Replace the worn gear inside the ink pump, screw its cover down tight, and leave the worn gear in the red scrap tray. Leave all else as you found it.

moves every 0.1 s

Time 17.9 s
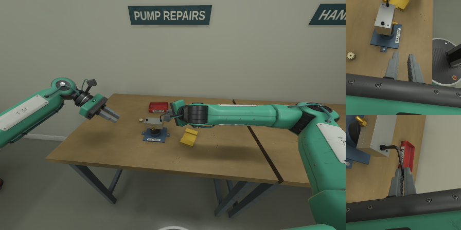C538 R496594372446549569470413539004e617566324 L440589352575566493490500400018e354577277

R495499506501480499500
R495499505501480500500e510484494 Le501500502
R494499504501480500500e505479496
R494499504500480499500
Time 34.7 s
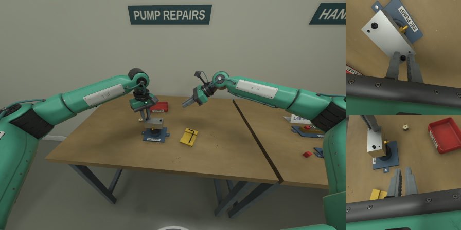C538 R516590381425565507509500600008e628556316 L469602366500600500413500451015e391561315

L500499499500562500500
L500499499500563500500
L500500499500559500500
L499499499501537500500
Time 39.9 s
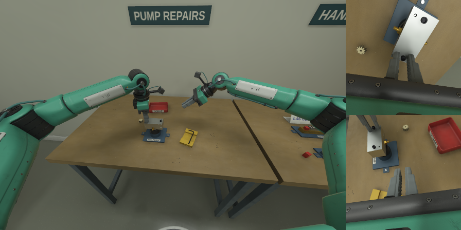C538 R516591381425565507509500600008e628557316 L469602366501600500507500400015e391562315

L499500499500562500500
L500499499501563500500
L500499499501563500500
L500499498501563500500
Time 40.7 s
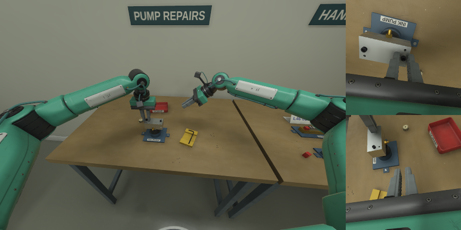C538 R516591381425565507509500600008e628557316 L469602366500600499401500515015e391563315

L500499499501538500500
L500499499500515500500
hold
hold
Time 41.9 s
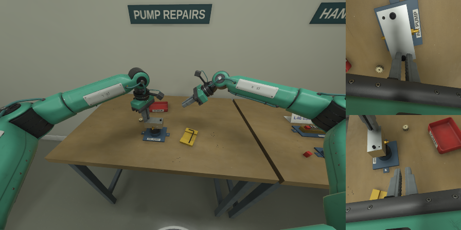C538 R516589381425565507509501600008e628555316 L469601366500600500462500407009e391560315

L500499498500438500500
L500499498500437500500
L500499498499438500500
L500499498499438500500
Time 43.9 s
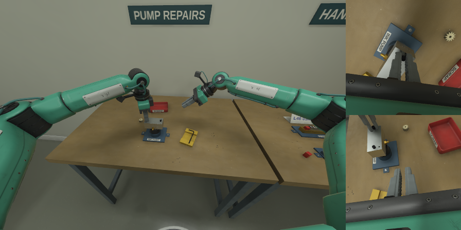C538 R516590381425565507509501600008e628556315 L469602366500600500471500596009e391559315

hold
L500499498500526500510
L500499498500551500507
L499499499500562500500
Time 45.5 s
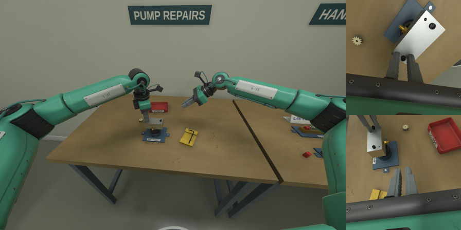C538 R516590381425565507509500600008e628557316 L469602366500600500528500404015e391561315

L499499499501563500500
L499499499501562499500
L499499499501562499500
L500499498500562500500
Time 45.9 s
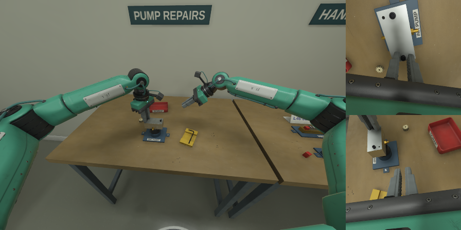C538 R516590381425565507509500600008e628557316 L469602366501600500443500418015e391562315

L500499498500562500500
L500500499501563500500
L499500499501558500500
L499499499500538500500
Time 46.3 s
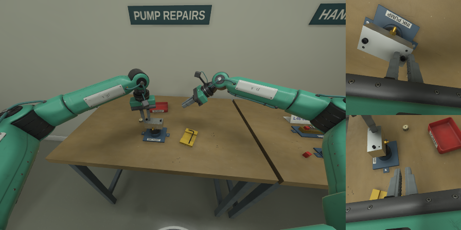C538 R516590381425565507509500600008e628557316 L469602366500600500401500488015e391562315

L500499499500515500500
L500499499
hold
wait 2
L500499499500475500485e502496501
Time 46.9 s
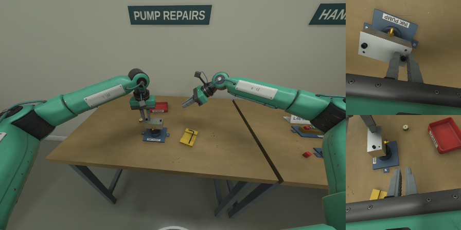C538 R516590381425565507509500600008e628557316 L469602366500600500400500494015e391562315

L500499499500450500500
L499498499500439500500
L499498499500438500500
L499498499499438500500
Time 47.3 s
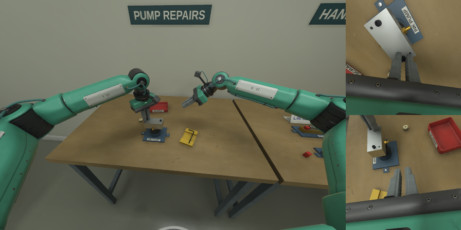C538 R516590381425565507509501600008e627557316 L469602366500600500434500425009e391561315

L499498499499437500500
L499498499500437500500
L499497499500437500500
L499497499500438500500
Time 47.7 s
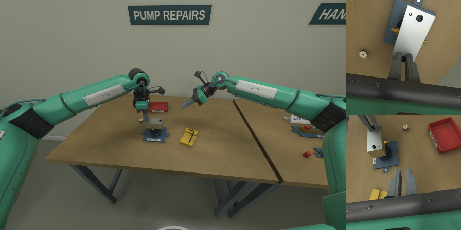C538 R516590381425565507509501600008e627557316 L469602366500600500518500402009e391561315

L499497499500438500500
L499497498500438500500
L499497498499438500500
L499497498499437500500
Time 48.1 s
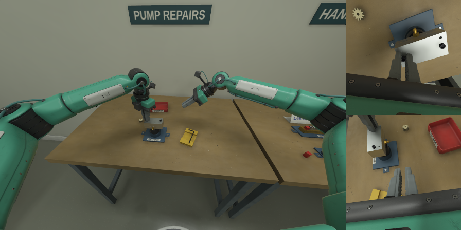C538 R516590381425565507509501600008e628557315 L469602366500600500588500452009e391561315

L499496498499437500500e502495501
L499496498499437500500
L500496498499438500500
L500496498500438500500
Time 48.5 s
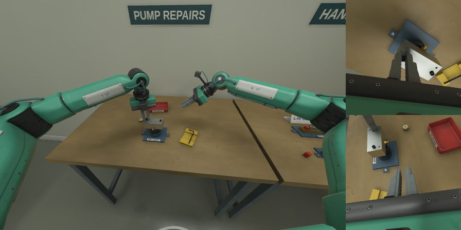C538 R516590381425565507509500600008e628557316 L469601366501600500592500539009e391560315

L500499498500438500500
L499501499499437500500
L499500499499438500500
L500499499499438500500
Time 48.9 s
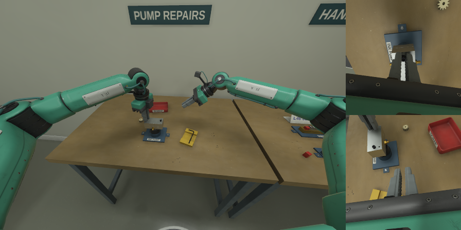C538 R516590381425565507509501600008e628557316 L469601366500600500527500596009e391559315

L500499499500442500500
L500499499500463500500
L499499499500485500500
hold
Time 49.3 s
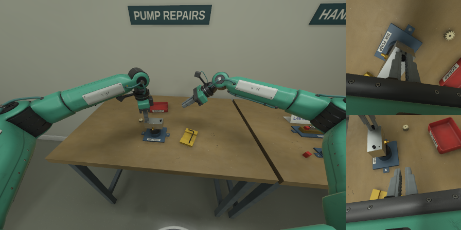C538 R516590381425565507509500600008e628557316 L469601366500600500472500596009e391559315

hold
L500499499500501500510
L500499499500501500508
hold
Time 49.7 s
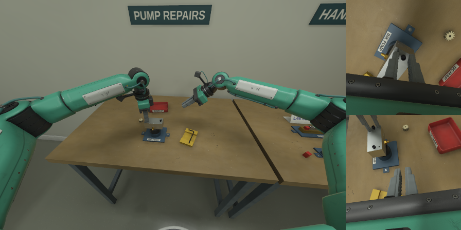C538 R516590381425565507509500600008e628557316 L469601366500600500472500596017e391559315

hold
hold
hold
L499495499500524500500
L499492499500549500500
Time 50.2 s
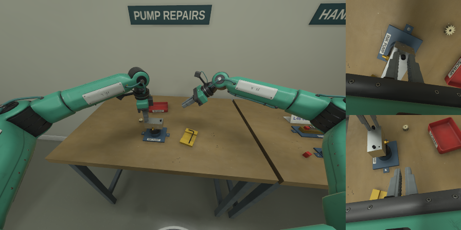C538 R516590381425565507509500600008e628557316 L469600366500600500494500600017e391559315

L500491499501562500500
L500492498501563500500
L502493498501562500500
L504494498500562500500
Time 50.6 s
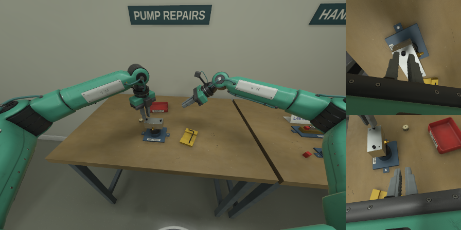C538 R516590381425565507509500600008e628557316 L469597366500600500574500567017e392558315

L507495499500562500500
L510496498501562500500
L513497498501562500500
L514497497500563500500
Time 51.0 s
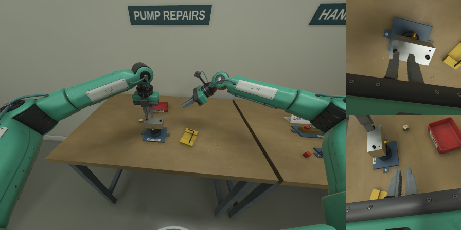C538 R516590381425565507509500600008e628557316 L474596365500600500599500484017e395558317

L515498497500563500500
L516499497501562499500
L516500498501562499500
L516501498500562500500
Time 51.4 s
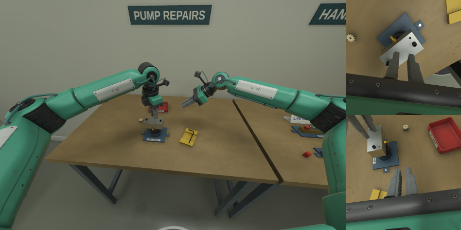C538 R516590381425565507509500600008e628557316 L481596365500600500549500413017e400559319

L515502497500563500500
L513502497501563500500
L510502498501562499500
L508503498500562500500
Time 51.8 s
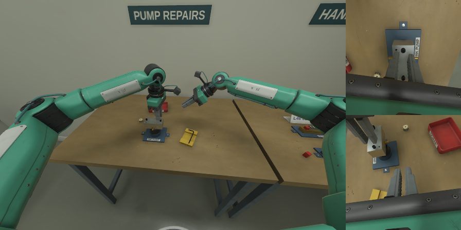C538 R516590381425565507509500600008e627557316 L486597364500600500462500407017e404560321

L505504499500562500500
L502504499501562500500
L499504499501562499500
L499505498501563500500
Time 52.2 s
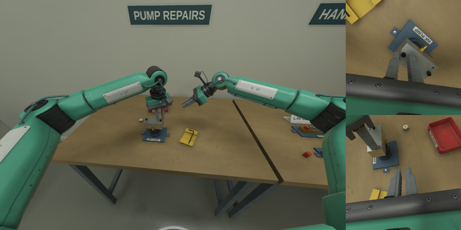C538 R516590381425565507509500600008e627557316 L487599364500600500404500471017e405561321

L499507499500563500500
L500508499500558500500
L499505499500537500500
L499501498501515500500
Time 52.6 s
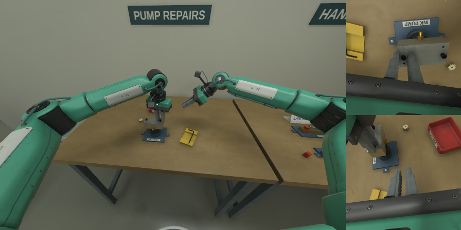C538 R516590381425565507509501600008e627557316 L487602364500600500407500537017e405563321

hold
L499499499500500500500
hold
L500499499500496500483
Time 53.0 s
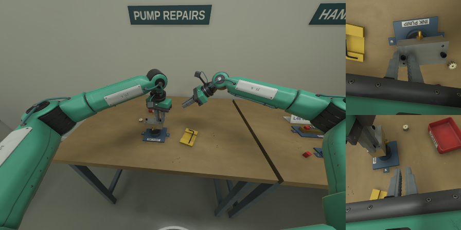C538 R516590381425565507509500600008e627557316 L487602364500600500407500537017e405563321

L500499499500475500500
L499498499500453500500
L499498499500441500500
L499498499500438500500
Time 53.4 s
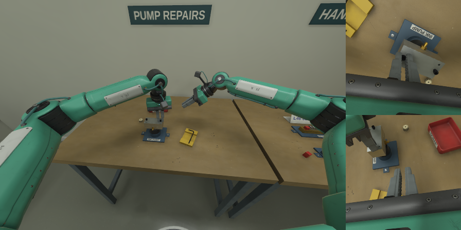C538 R516590381425565507509501600008e627557316 L487602364500600500404500472008e405563321

L499498499500438500500
L499498499500439500500
L499498499500438500500
L499498499500438499500
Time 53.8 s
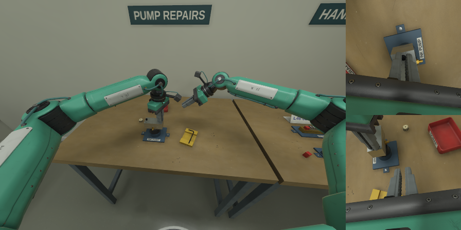C538 R516590381425565507509500600008e627557316 L487602364500600500461500408008e405563321

L499498499500438499500e500498500
L499498499499439500500
L499498499499439500500
L499498499500438500500
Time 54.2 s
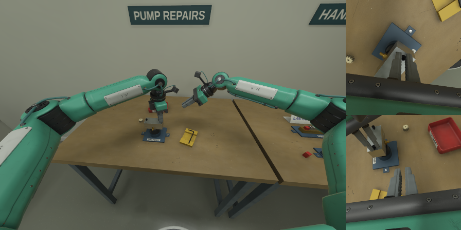C538 R516590381425565507509500600008e627557316 L487602364500600500546500411008e405562321

L499498499500438500500
L499498499500439500500
L499498499500438500500
L499498499499438500500
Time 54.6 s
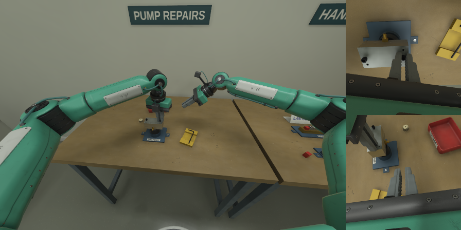C538 R516590381425565507509501600008e627557316 L487602364500600500598500480008e405562321

L499498499499439500500
L499498499499439500500
L499498499500438500500
L499498499500438500500
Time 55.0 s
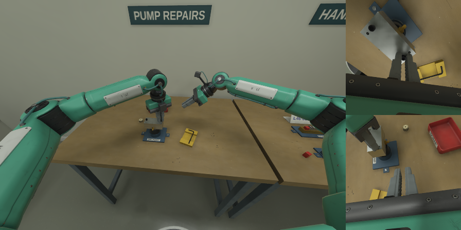C538 R516590381425565507509501600008e627557316 L487602364501600500577500564008e405562321

L499498499500439500500
L499498499499439500500
L499498499499438500500
L499498499499442500500
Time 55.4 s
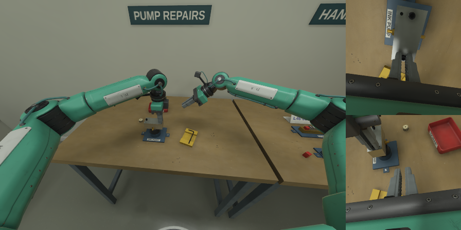C538 R516590381425565507509500600008e627557316 L487602364501600500500500600008e405562321

L499498499500463500500
hold
L499498499500498500500
hold
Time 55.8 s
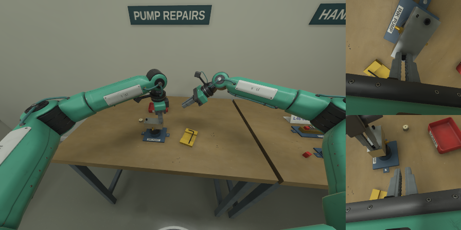C538 R516590381425565507509500600008e627557316 L487602364501600500478500598008e405562321

L499498499500504500510
L499498499500525500507
L500498499500547500500
L500500499501560500500
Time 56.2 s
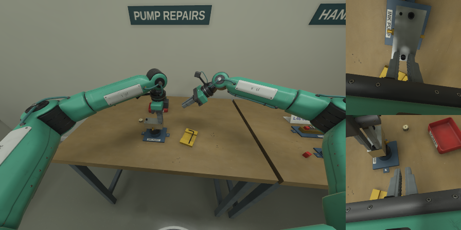C538 R516590381425565507509500600008e628557316 L487602364500600499523500597015e405562321

L500500499501562500500
L499500499501562500500
L499499499501562500500
L499499499501562500500
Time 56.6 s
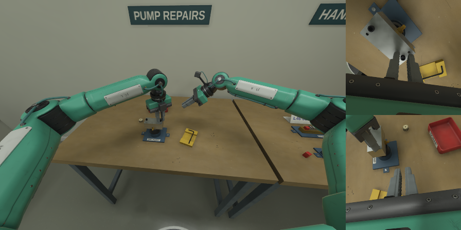C538 R516591381425565507509500600008e627557316 L487602364500600500590500543015e405562321

L499499498501563500500
L499499498500563500500
L499499499500562500500
L500500499501562500500
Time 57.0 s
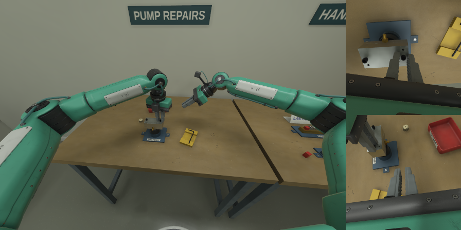C538 R516591381425565507509500600008e627557316 L487602364500600500590500457015e405562321

L500500499501563500500
L499499499500562500500
L499499499500562500500
L499499499500563499500
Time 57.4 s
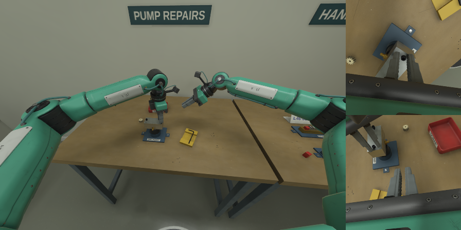C538 R516591381425565507509500600008e627557316 L487602364500600500522500402015e405562321

L499499499501563499500
L499499499501562499500
L499499499501562500500
L499499499500562500500
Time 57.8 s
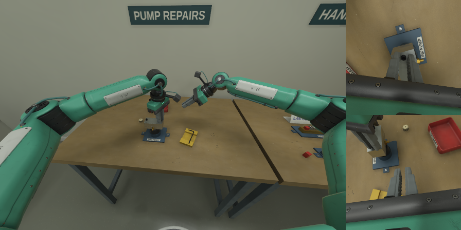C538 R516590381425565507509500600008e627557316 L487602364500600500438500422015e405562321

L500499499500562500500
L500500499501563500500
L499500498501563500500
L499499498501562500500
